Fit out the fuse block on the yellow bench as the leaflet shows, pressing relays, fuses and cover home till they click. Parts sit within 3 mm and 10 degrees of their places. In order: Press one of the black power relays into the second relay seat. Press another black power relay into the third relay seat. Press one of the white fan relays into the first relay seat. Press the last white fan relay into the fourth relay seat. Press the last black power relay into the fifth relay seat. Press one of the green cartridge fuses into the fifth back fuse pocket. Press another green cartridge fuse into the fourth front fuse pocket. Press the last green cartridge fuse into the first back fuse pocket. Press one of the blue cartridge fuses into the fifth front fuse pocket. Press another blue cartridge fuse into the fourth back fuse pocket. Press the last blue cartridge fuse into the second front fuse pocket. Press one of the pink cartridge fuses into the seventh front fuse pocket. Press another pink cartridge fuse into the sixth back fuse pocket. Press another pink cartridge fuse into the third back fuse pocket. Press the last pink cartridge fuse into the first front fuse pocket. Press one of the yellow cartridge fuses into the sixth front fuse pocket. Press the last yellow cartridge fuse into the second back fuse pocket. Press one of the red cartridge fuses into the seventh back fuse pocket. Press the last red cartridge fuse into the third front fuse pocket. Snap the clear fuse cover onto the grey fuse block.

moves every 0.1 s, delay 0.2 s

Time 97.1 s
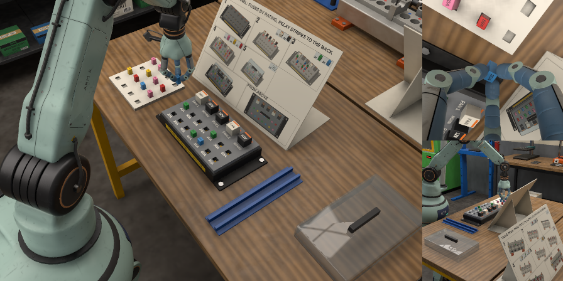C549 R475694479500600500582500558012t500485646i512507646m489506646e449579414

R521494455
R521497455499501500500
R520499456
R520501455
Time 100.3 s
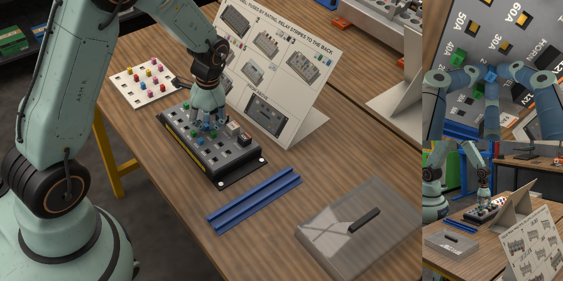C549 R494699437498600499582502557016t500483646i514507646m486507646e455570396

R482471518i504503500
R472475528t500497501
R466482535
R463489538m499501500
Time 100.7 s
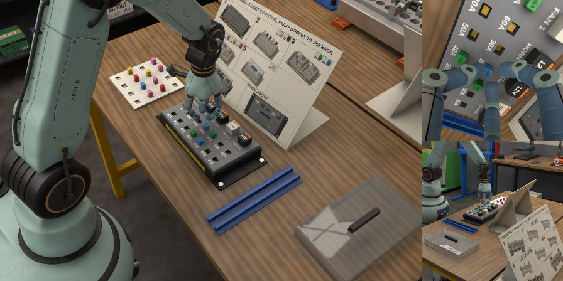C549 R489689443499600499582502557023t500480646i517509646m483509646e449566393

R461493540
R461498540501500500500
R461502540
R462506540
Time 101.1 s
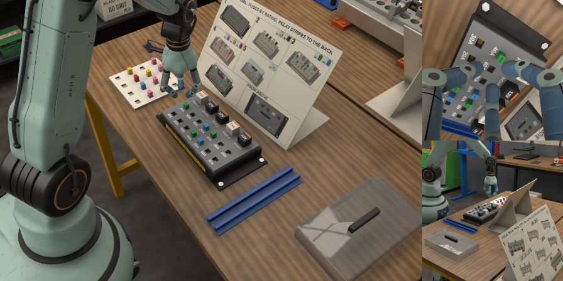C549 R473684460499600499582502557026t500479647i518510646m482510646e444567399

R462510540501501501500
R462515539
R465521536501500500500
R471528530
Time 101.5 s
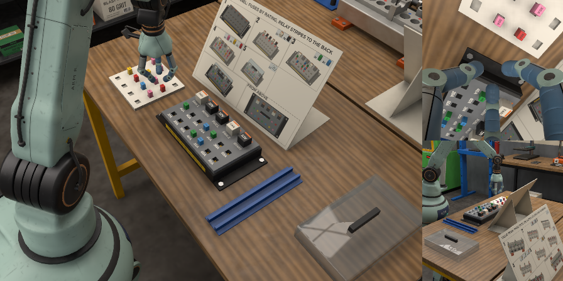C549 R456687477499600499583501556026t500479647i518510646m482510646e440573411

R478532523
R488527513
R495519505501501500500
R499509501
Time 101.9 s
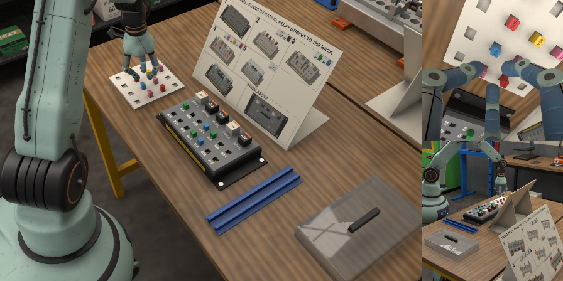C549 R445699489500600499582501557026t500479647i518510646m482510646e437582423

hold
hold
R500503500500498500500
R500507500500496500500
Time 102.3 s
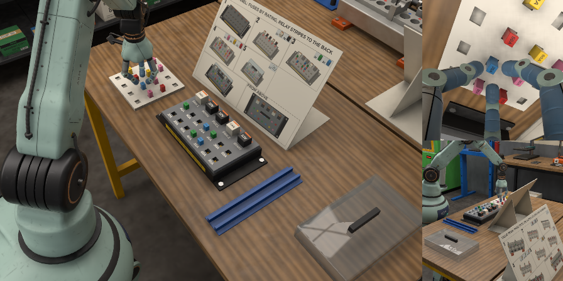C549 R444703490500600500583500556026t500479647i518510646m482510646e437583424

R501510500
R501510499t500505500i496498500m504498500
R500508500
R500504500t500505500m504498500
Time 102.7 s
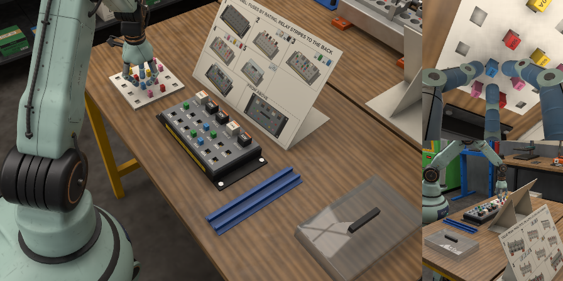C549 R444706490500600500581500559026t500479647i518510646m482510646e437585425

R500502500t500505500i496498500m504498500
Rt500505500m504498500
Rt500505500i496498500m504498500
Rt500502499i498499499m502499499
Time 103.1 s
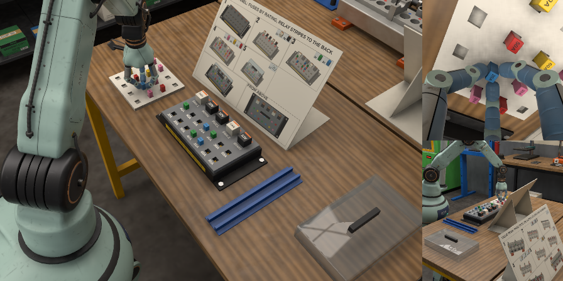C549 R444708490500600500581500559015t500486647i514508646m486508647e437585426

Rt500505497i494496496m507496496
Rt500507495i490494494m510494494
R500499500t500507496
R500492499
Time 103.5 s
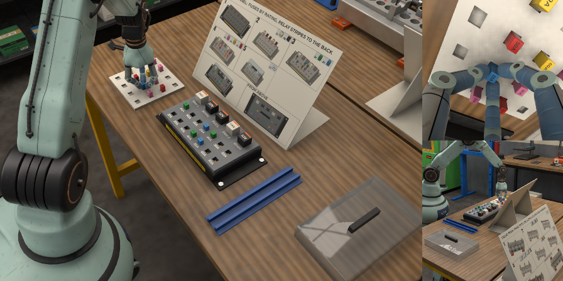C549 R444708490500600500581500559012t500488647i513507646m488507647e437585426

R502485496i491495496
R510479486
R519477475500501500500
R525480466
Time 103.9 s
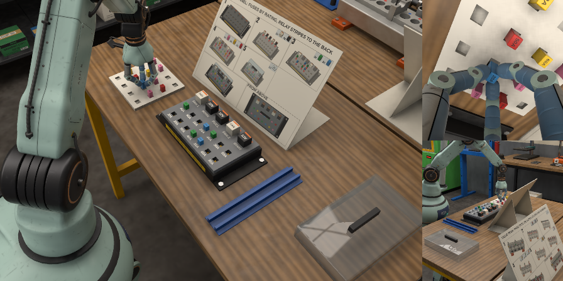C549 R445703488500600500581500559011t500488646i513507646m488507646e438581422

R527486462
R528491461
R529494460
R529496460500501500500
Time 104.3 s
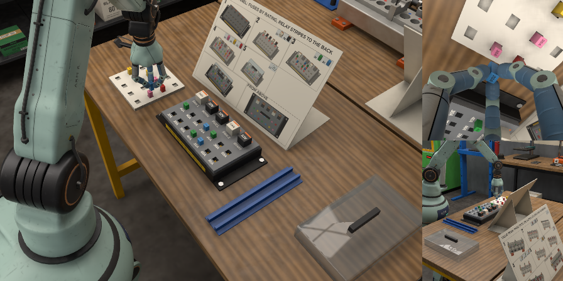C549 R456696473500600501581500558011t500488646i513507646m488507646e441572409

R529498460
R529500461499501499500
R527502464
R520504473
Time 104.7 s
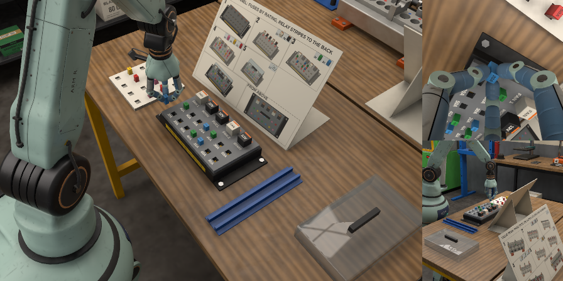C549 R468694456499600501582500557011t500488646i513507646m488507646e445567399

R512505483
R506503492
hold
hold
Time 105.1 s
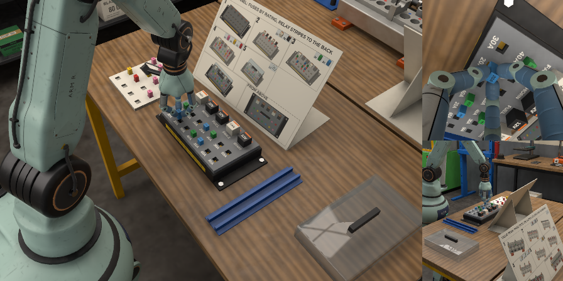C549 R476696445500600501582500557011t500488646i513507646m488507646e446566396

hold
hold
R499502499501499500500
R499503499502499500500
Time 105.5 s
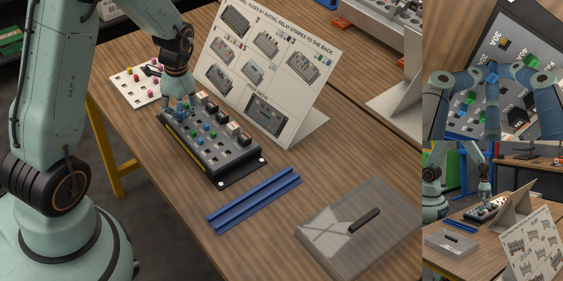C549 R476696445500600500582500557011t500488646i513507646m488507646e446566396

R500504499t500506497i491496495m509495495
R500504500
R500505500
R500505500
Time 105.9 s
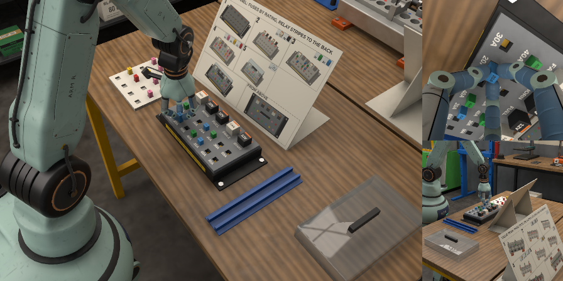C549 R476697444500600502582499558011t500488646i513507646m488507646e447567396

R500505500
R500505500
R500505500
R500503500
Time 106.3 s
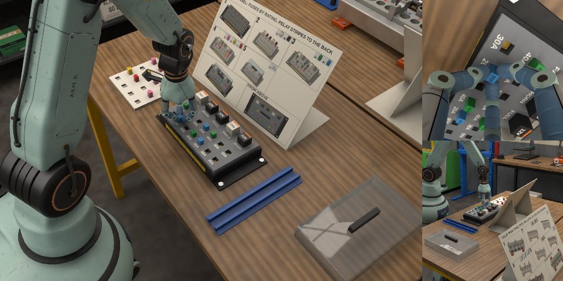C549 R476699444500600502582499558011t500488646i513507646m488507646e448568397

R500502500
hold
R500502500
hold
Rt500503499i495498498m505498498
R500500500t500499500i500500501m501500500
Rt500498500i502501500m498501500
Rt500497500i503502500m497502500
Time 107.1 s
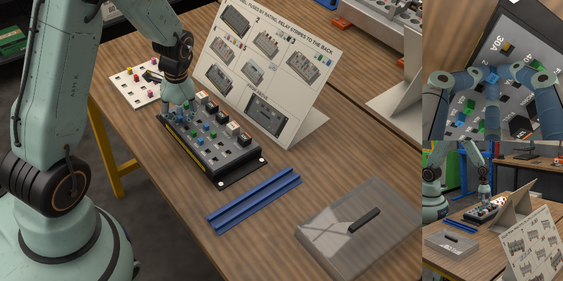C549 R476700445500600502582499558013t500487646i513508646m487507646e448568397

R500496500
R499487501
R493479509t500495500i502501500m497501500
R483476523m497501500
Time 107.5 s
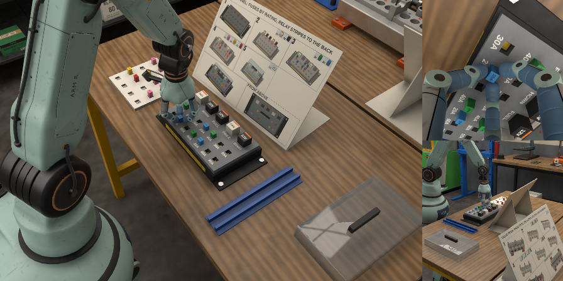C549 R475697445500600502582499558019t500484646i516509646m485509646e447567396

R475480535499501500500
R470489542
R469499545
R468506545500500501500m500501500
